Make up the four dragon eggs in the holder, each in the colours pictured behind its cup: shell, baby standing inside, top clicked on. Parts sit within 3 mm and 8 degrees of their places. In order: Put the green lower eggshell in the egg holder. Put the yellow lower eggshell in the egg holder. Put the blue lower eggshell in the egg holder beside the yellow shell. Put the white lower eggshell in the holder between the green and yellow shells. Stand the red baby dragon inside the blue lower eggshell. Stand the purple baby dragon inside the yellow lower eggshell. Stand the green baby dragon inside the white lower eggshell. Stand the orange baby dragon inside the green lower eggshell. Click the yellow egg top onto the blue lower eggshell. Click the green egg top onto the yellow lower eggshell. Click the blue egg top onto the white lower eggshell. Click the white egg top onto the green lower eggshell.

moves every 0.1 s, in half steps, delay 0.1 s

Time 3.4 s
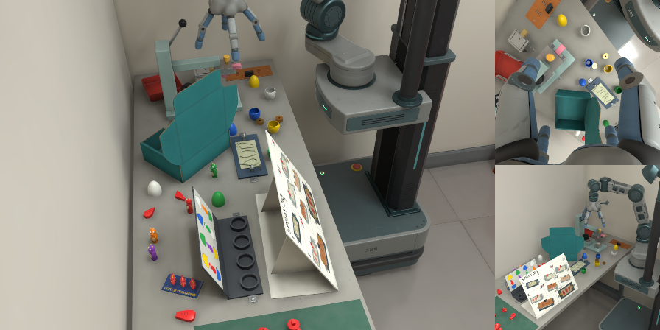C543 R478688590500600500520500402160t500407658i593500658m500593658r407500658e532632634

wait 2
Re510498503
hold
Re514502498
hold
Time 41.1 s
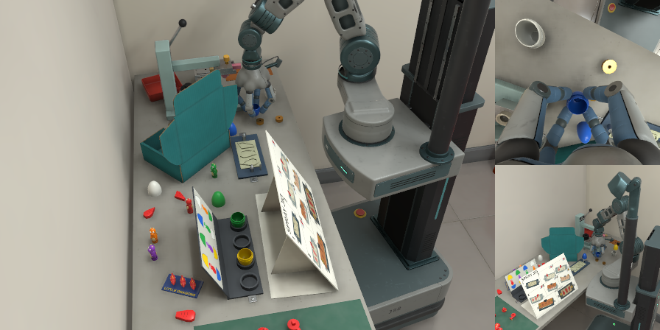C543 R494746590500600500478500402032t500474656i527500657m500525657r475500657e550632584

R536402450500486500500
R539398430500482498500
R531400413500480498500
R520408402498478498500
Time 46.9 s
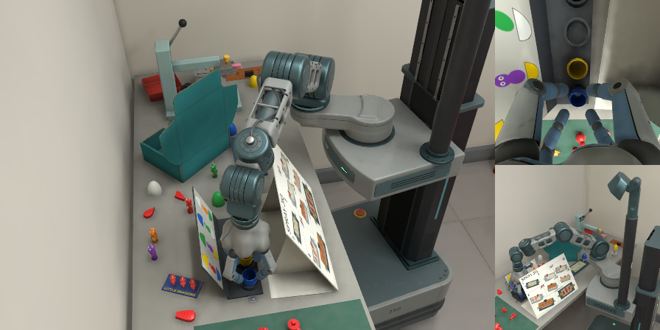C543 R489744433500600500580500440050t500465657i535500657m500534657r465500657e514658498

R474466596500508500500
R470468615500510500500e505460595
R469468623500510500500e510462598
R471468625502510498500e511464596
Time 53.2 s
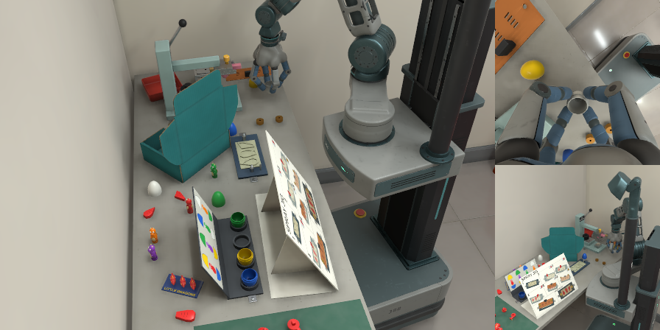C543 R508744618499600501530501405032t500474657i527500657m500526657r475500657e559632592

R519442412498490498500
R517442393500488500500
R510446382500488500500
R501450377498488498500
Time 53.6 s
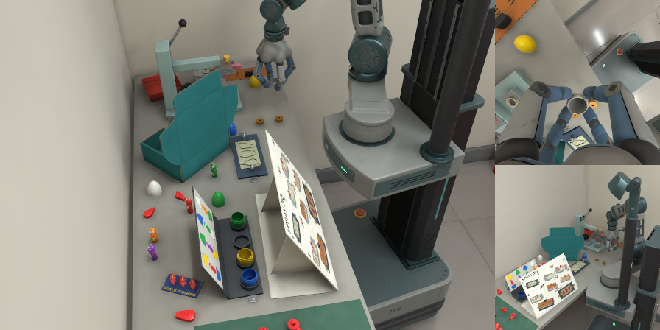C543 R511732599499600501537502407032t500474657i527500657m500526657r475500657e572628583

R491454374498486498500
R479462375498486498500
R469468373498486498500
R459474376498484498500
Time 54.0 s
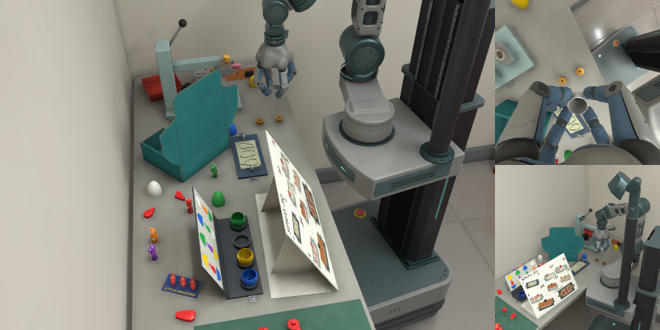C543 R508723573499600501545501411032t500474657i527500657m500526657r475500657e572628583

R450478377498484500500
R446484379498484500500e421504466
R444490378498482500500
R444496380498482500500
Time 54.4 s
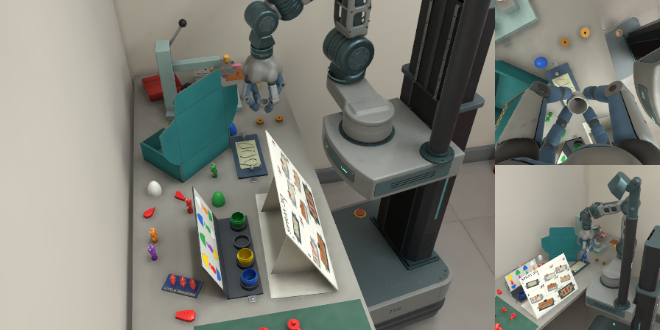C543 R498719548500600501555501417032t500474657i527500657m500526657r475500657e556629577

R440498380498484500500
R442502380498484502500
R448506379498484502500
R454512378498484502500
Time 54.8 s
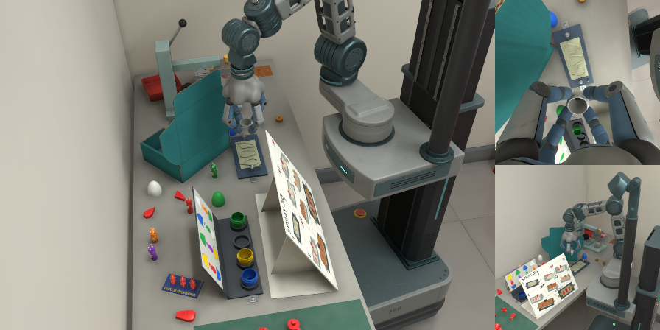C543 R486718523500600501565501424032t500474657i527500657m500526657r475500657e537631563

R461516376498484500500
R473520374498486502500
R485526373500486502500e450532413
R499530373500488502500e458534410
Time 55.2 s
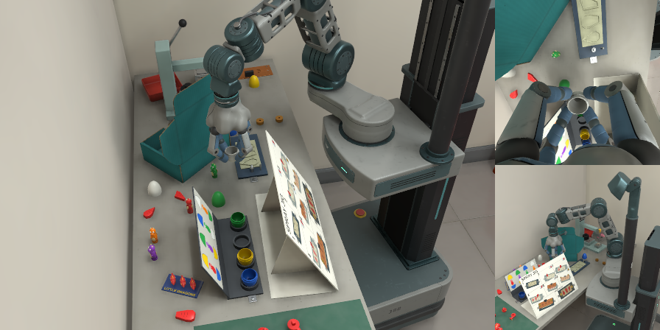C543 R479722496500600500573500432032t500474657i527500657m500526657r475500657e523637545

R511532374498488502500e466534411
R521534380498488502500e476532415
R528536389498490500500e482534419
R527530411498490500500
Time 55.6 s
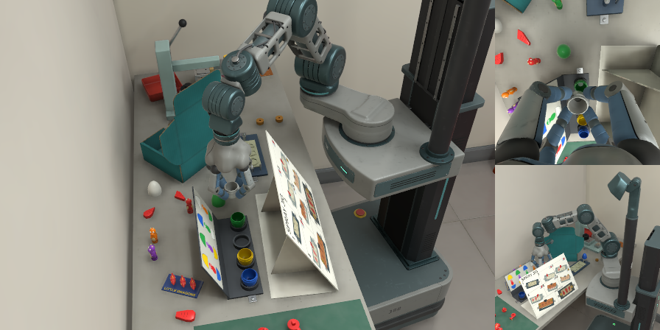C543 R481729471500600501579500438032t500474657i527500657m500526657r475500657e517644527

R522522438498492502500
R512510469
R505502489
hold
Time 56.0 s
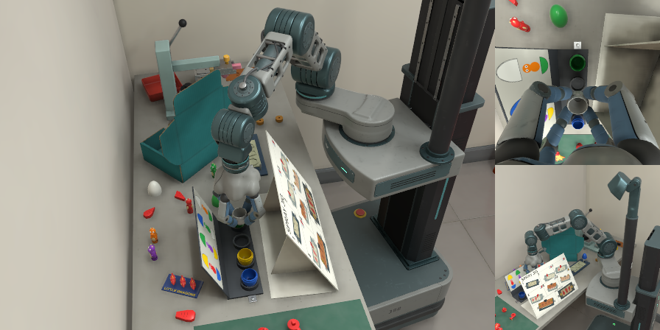C543 R485733459499600500581500442032t500474657i527500657m500526657r475500657e517647520

hold
R498528502
R498556502
R498574502
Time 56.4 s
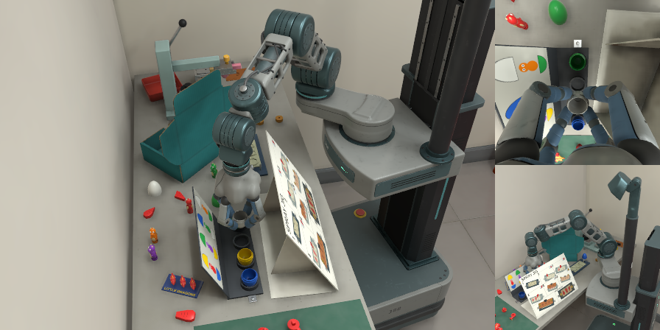C543 R485739459500600500581500442032t500474657i527500657m500526657r475500657e516648519

R500572500t500507497i489499496r511499495
R500558500i489499496r511499495
R500540500500500500500i489499496r511499495
R500522500i489499495r511499495
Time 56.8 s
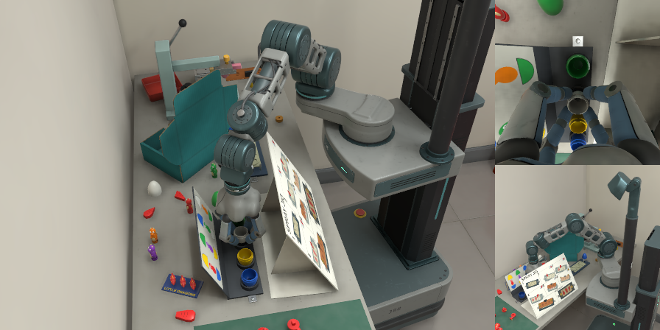C543 R485751459500600500581500442032t500474657i527500657m500526657r475500657e515653516

R500512500i489499495r511499495
Ri489499495r511499495
R500502502i489499496m501489496r511499495
Ri489499496m501489496r511499495
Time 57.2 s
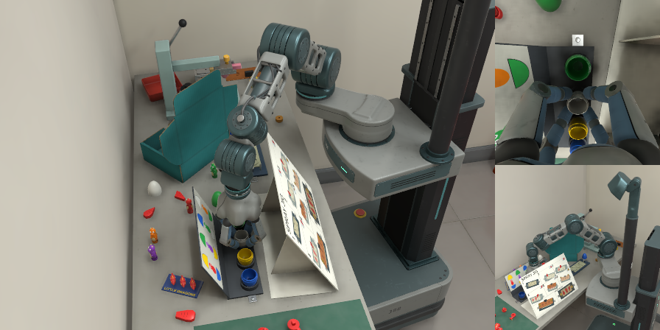C543 R485753459500600500581500442032t500474657i527500657m500526657r475500657e514653516

Ri489499496m501489496r511499495
Ri489499496r511499496
Rt500503499i494499498m500494498r506499498
Rt500499500i500500499m500500499r499500500
Rt500498500i502500500m500502500r498500500
Rt500496500i504500500m500504500r496500500
Rt500493500i507500500m500507500r492500500
Rm500507500
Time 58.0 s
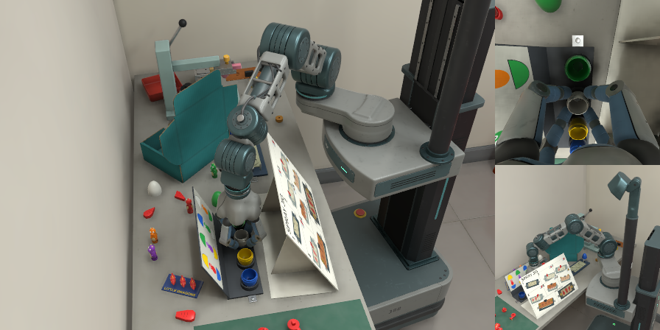C543 R485753459500600500581500442039t500471657i530500657m500529657r472500657e514653516

Ri503500500m500505500
Rm500502500
Rt500499501i500500501
R500496500
R500482500
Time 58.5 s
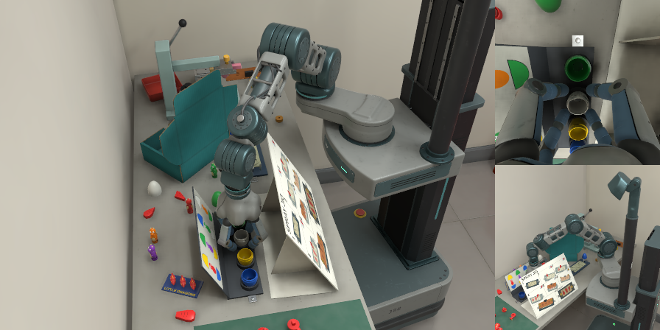C543 R485753459500600500581500442050t500465657i534500657m500535657r466500657e514653516

R500458500e508490515
R495438511500508500500t500506500i495500500m500496500r505500500
R486426531500522500500
R476420547500538500500t500506500i494500500m500496500
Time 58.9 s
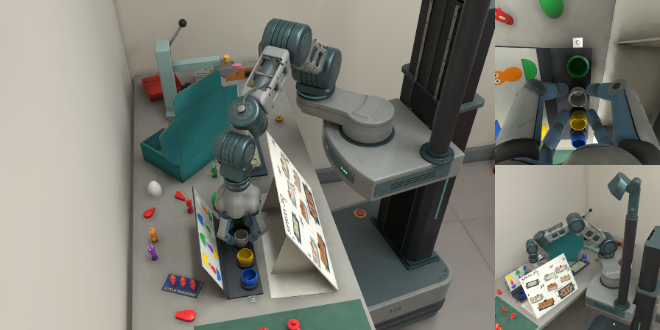C543 R484743461499600500579500438046t500468658i532500658m500533657r468500657e516649521

R467418558500548500500t500501500i499500500m500499500r501500500
R458422565500554498500t500504498i494500498m500495498r505500498
R447428570500558498500t500501500i499500500m500497500r502500500
R437438569502562498500t500503499i495500498m500496499r504500499
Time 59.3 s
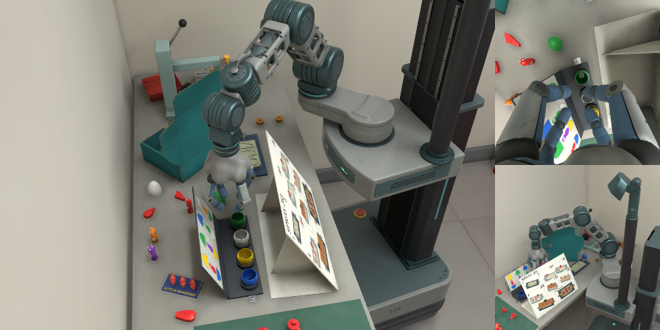C543 R477726473500600499552500415037t500473657i527500657m500529656r472500657e517642532

R427452570502564500500t500505498i492500497m500494498r507500498
R422472563500560500500t500499501i501500501m500500501r499500501
R423494555500556500500t500497501
R431518540502552500500i505500502e464526502
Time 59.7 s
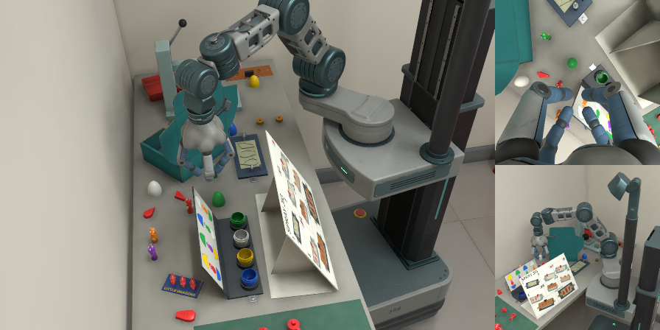C543 R461718487500600500510500400032t500475657i524500656m500526656r475500656e511642538

R443538523502544500500e465528494
R458560511500530500500e469530492
R472582495500514502500
R486588484500504502500
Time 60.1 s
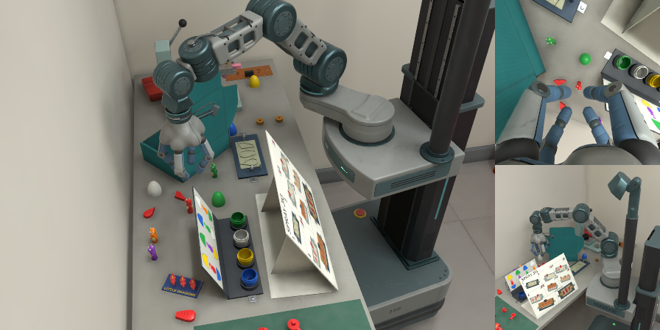C543 R450727492501600500482501402036t500472657i527500657m500528657r472500658e504648536

R496576481
R502550486
R503522494
hold
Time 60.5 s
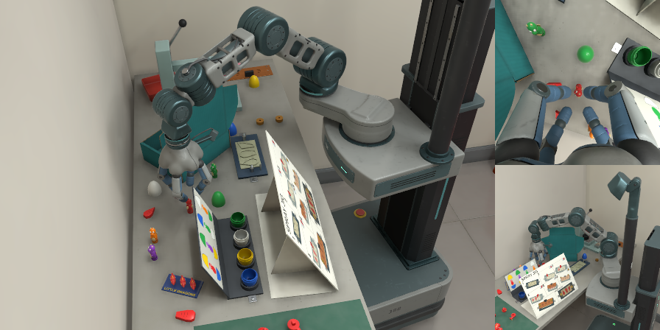C543 R449741489500600501481501402036t500472657i528500657m500528657r472500658e502652532

hold
hold
R498512500
R498526500
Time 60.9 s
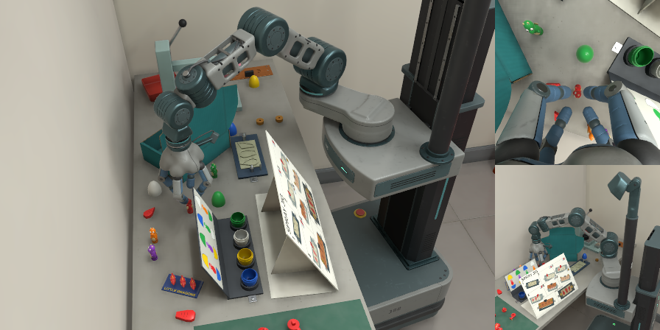C543 R449742489500600500481500402036t500472657i528500657m500528657r472500658e502653532

R498532500
R500532500t500505500i496500500m500496500r504500500
R500524500t500503499i495500498m500495498r505500498
R500516500t500504500i496500500m500496500r504500500
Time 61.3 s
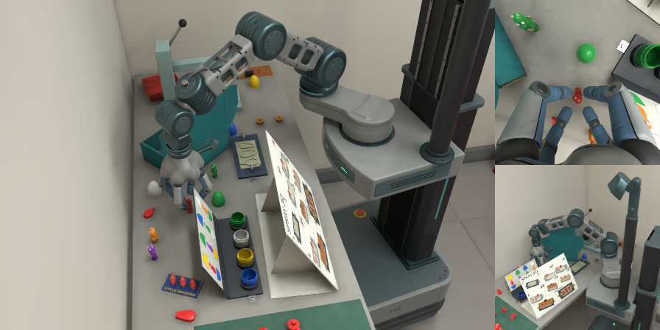C543 R449748489500600500482500402031t500475657i525500657m500525657r475500657e500655531

Rt500502499i496500499m500496499r504500499
Rt500501501i500500501m500500501r501500501
Rt500502499i497500499m500497499r503500499
Rt500503501i497500501m500497501r503500501
Rt500504500r504500500
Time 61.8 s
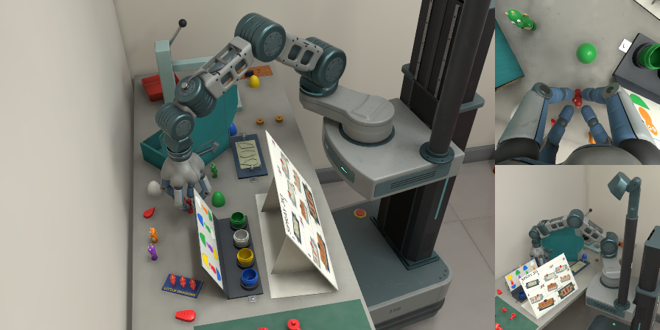C543 R449749489500600500482500402026t500477657i522500657m500522657r478500657e500655531

Rt500504501i497500501m500497501r504500501
Rt500505500i495500500m500495500r505500500
Rt500505500i495500500m500495500r505500500
Rt500505500i495500500m500495500r505500500
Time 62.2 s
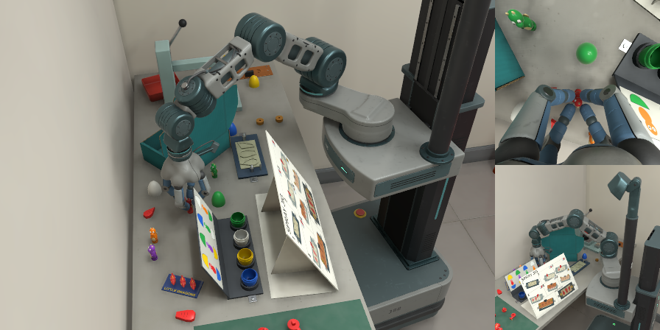C543 R449749489500600500482500402016t500483658i518500658m500518658r483500658e500655531

Rt500501500i499500500m500499500r505500500
Rt500502498i496500498m500496498r503500498
R500502500t500505497i491500496m500491496r507500496
Rt500507497i490500495m500490495r508500495
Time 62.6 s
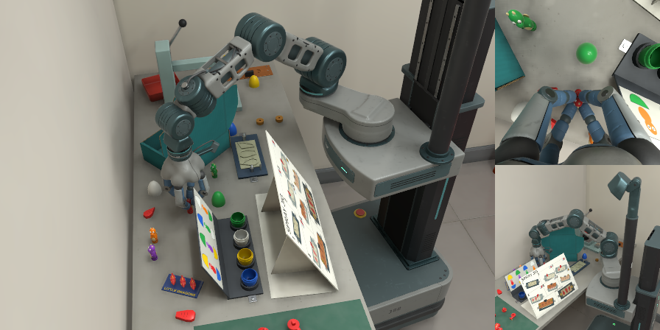C543 R449749489500600500482500402013t500484657i516500658m500516658r486500658e500655531

hold
hold
R500474500
R502446500500504500500
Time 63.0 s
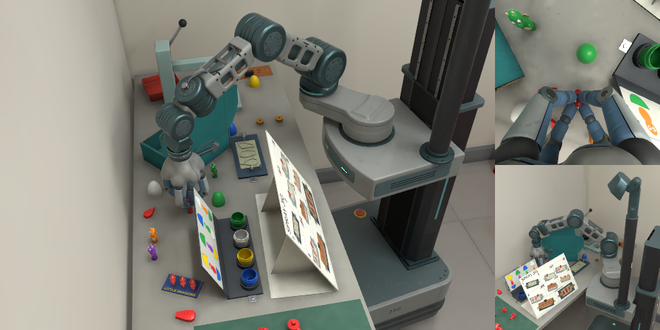C543 R449747489500600501482500402011t500485657i515500658m500516658r486500657e500654531

R511420505500524500500
R525410509500544500500
R540410505500560500500e541460525
R551420496500570498500t500506497i489500495m500489495r510500495e542466521
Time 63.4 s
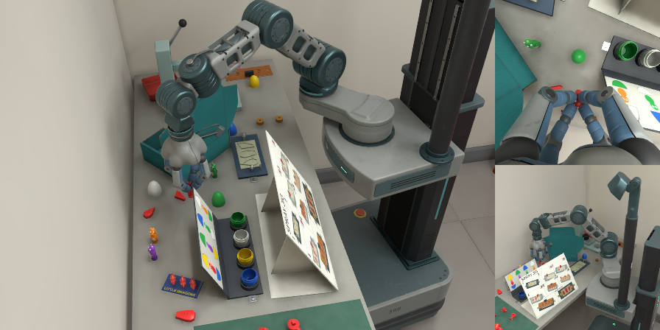C543 R454730490499600500455500411011t500485657i515500658m500516658r486500657e507646536

R555438480500580498500t500507496i488500494m500488494r511500494e535474508
R555454458500586498500t500508496m500487493e527486493
R554470434500588498500i488500493e517490474
R554484418500588498500r511500494e511498461
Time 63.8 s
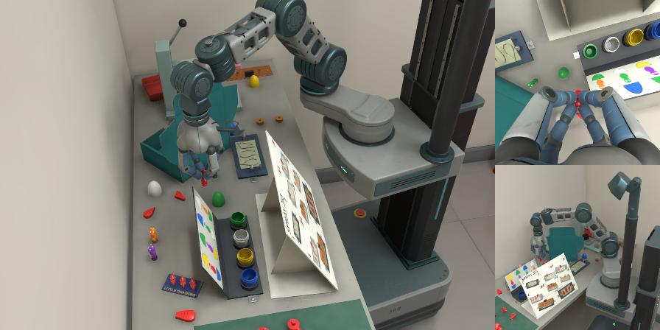C543 R465719482500600500412500452011t500485657i515500657m500515657r486500657e513642535

R553500408500586498500
R550506405500584500500
R546516403500576500500
R544520403500566500500
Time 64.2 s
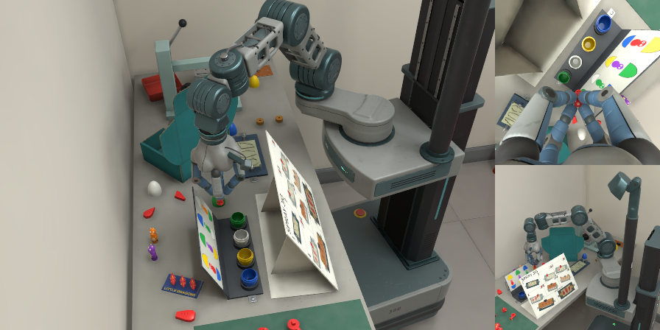C543 R476720462500600501400500509011t500485657i515500657m500515657r486500657e514644522

R542524404498546500500
R542524404498530500500e500530432
R540526404
R539526408
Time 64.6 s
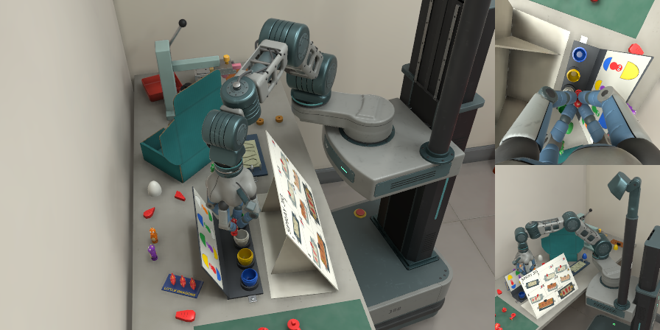C543 R485725442501600501406501533011t500485657i515500657m500515657r486500657e513650507

R532524421t500506497i490500495m500490495r509500495
R525518443t500505498i491500496r508500496
R514510469i492500496m500491496
hold
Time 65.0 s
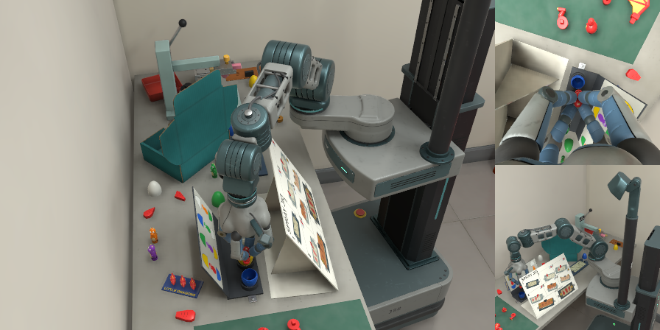C543 R490729429501600501406501533011t500485657i515500657m500515657r486500657e514654496

hold
hold
hold
R500520500498502498500
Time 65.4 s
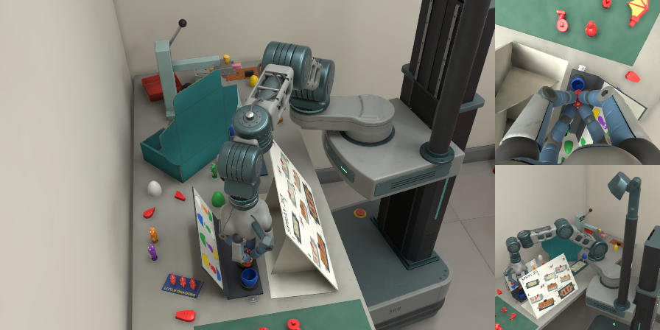C543 R490729429501600500406501533011t500485657i515500657m500515658r486500657e514654496

R500542500
R500556500500504496500
R502556500
R500550500e495524493
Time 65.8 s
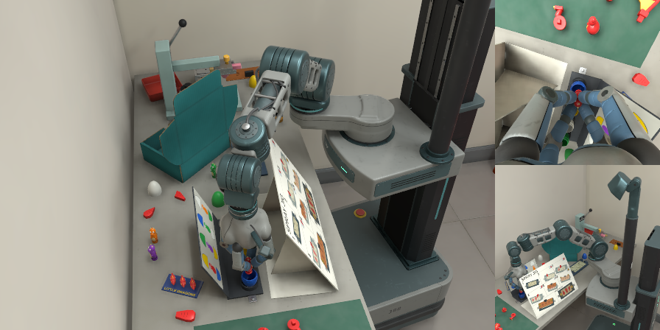C543 R490739429503600500406503535011t500485657i515500657m500515658r486500657e513657495

R500540502e498522500
R500528500
R500518500
R500510500
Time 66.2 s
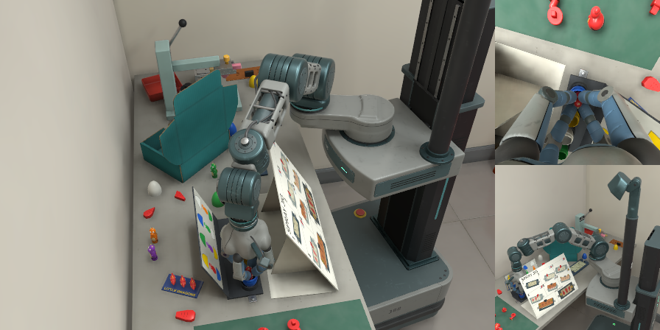C543 R490746429503600500406503535011t500485657i515500657m500515658r486500657e512661494

R500506500
hold
hold
hold
Rt500503499i496500498m500495498r504500498
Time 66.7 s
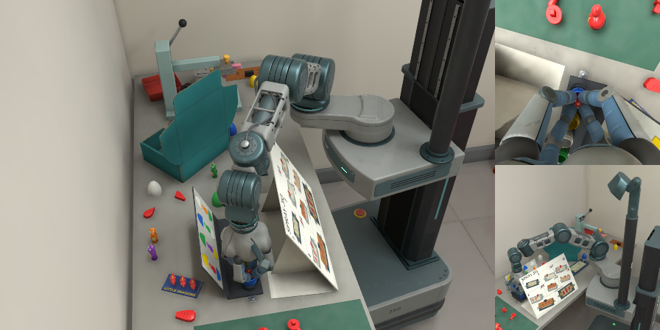C543 R490747429503600500406503535012t500485657i516500657m500516658r486500657e512661494

R500498500t500499500i501500500m500499500r501500500
Rt500498500i502500500m500502500r498500500
Rt500496500i504500500m500504500r496500500
hold
Ri502500500
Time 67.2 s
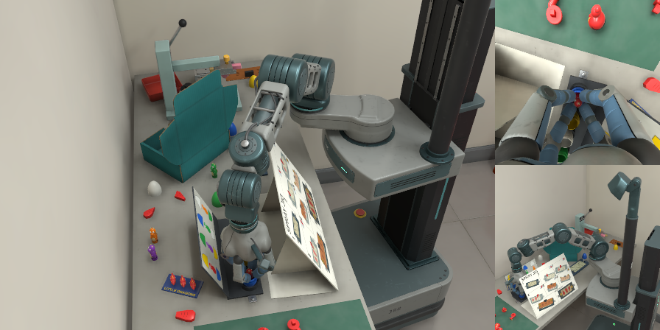C543 R490747429503600500406503535019t500481658i519500658m500519658r482500657e512661494

Rr498500500
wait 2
R500496502
R500482502
R500458502
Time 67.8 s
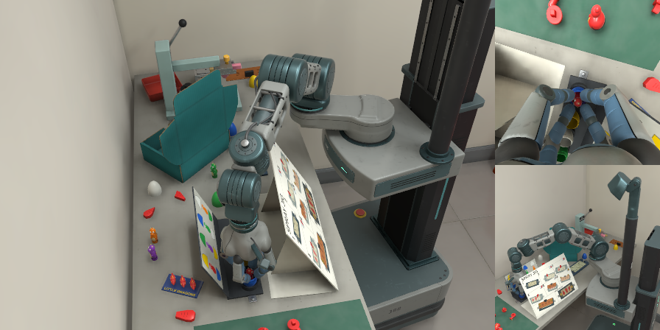C543 R490745429503600500406503535020t500480658i520500658m500520658r481500657e512660495

R489434505t500492500i508500500m500508500r492500500
R474418513500502502500
R455412521r493500500
R441414523502502502500
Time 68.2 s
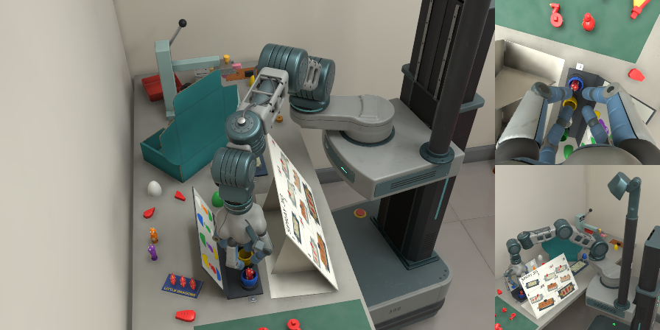C543 R485729432502600499407502536034t500473658i526500658m500527658r474500657e512654498

R427422523502504502500
R417434522502504502500
R409452521500504502500e461512493
R405476521500504500500e455522491
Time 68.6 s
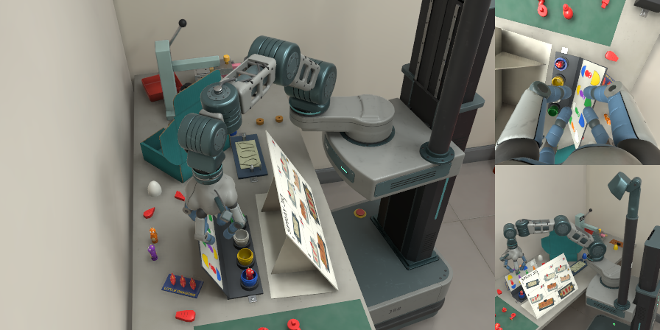C543 R468715436501600500408501538036t500472658i528500658m500528658r473500657e505653499

R403504522500504500500e451530488
R405528523502504500500e451544488
R408546525500504500500e451554492
R414564530500506502500e454552498
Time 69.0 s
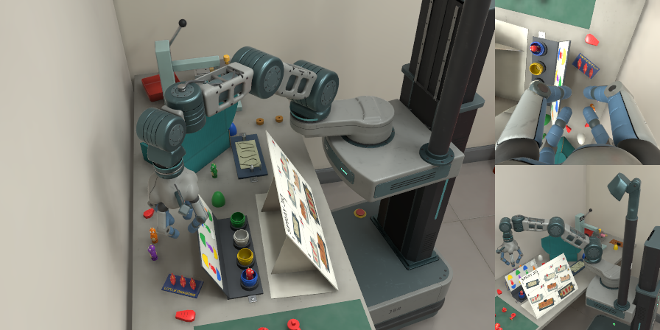C543 R449719442501600500409501541036t500472658i528500658m500528658r472500657e495660496

R422576529e464546500
R430576530500504502500
R440578531
R455566523
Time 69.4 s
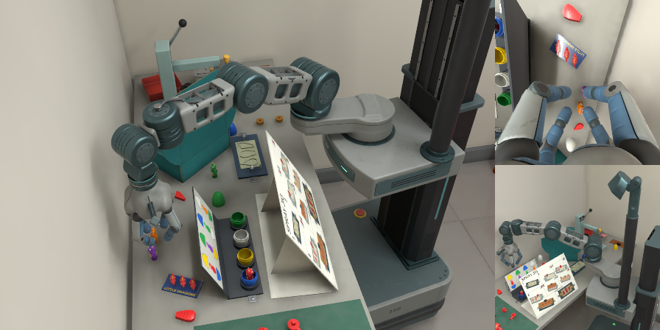C543 R434736448501600501410501543036t500472658i528500658m500528658r472500657e487670496

R472542517500502502500
hold
hold
R500500500
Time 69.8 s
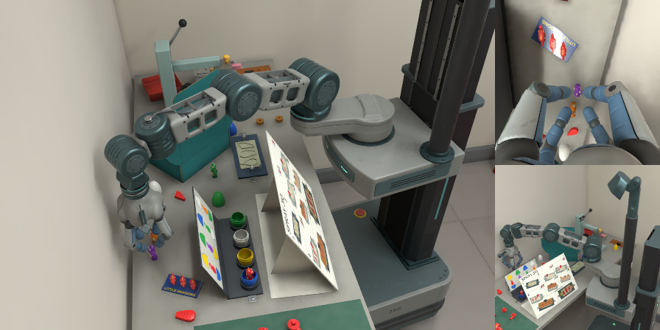C543 R430741450500600500410500544036t500472658i528500658m500528658r472500657e485672497

hold
R500502500
R500512498
R500524498
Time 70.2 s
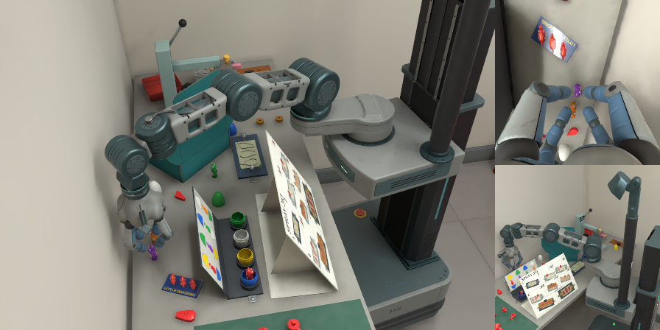C543 R430742450500600500410500544036t500472658i528500658m500528658r472500657e485673496

R500532498
R500530500t500504500i496500500m500496500r504500500
R500524500t500504498i495500498m500494497r505500498
R500516500t500504500i496500500m500496500r504500500
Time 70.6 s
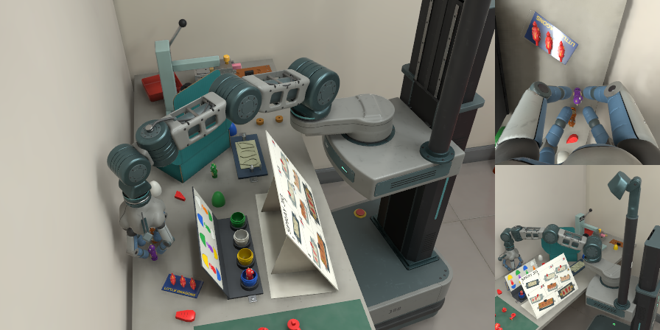C543 R430748450500600501410500544031t500475657i525500657m500525658r475500657e484675496

R500508500t500503499i496500498m500495498r503500499
Rt500500501i500500501m500500501r500500501
hold
Rt500504501i497500501m500497501r503500501
Rt500505500i496500500m500496500r504500500
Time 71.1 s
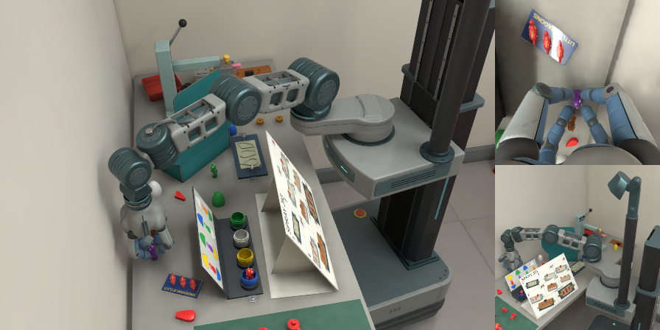C543 R430749450500600500410500544027t500477658i523500657m500523657r476500657e484675496

Rt500506500i495500500m500495500r505500500
Rt500506500i495500500m500495500r505500500
Rt500505500i495500500m500495500r505500500
Rt500506500i495500500m500495500r505500500
